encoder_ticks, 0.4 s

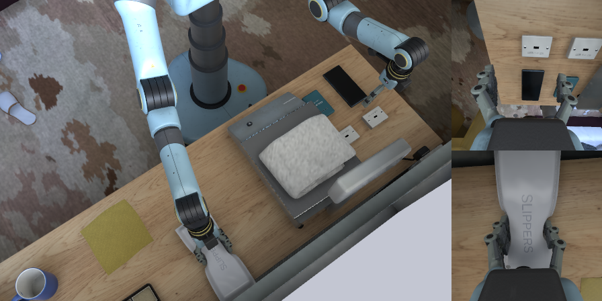R joints 58 19 35 18 -68 -16, 715 -442 18, 41 1 -91, -1 -100 -1, 63. L joints 54 0 63 0 -115 0, 614 241 85, -3 0 -100, 0 -100 0, 104. Torso joints 410. Camera 881 -519 1262, -30 21 -93, 57 82 0
2707,2265,2444,2252,1273,1864,63,2657,2047,2762,2045,739,2047,104,410

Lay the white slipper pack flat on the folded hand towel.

2660,2285,2620,2266,1147,1903,59,2657,2047,2764,2045,738,2047,104,410
